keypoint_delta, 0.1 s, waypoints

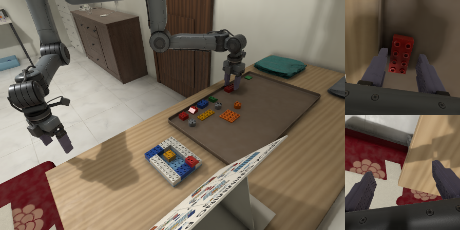R -442 482 494, 0 100 0, 91 1 -41, 94. L 263 523 900, 0 100 0, 61 0 -79, 48. Base. Camera 560, -5 61 79, 100 7 0

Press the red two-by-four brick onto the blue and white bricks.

R500499500500501500500501501 L500502500494499507506499491 B500500500
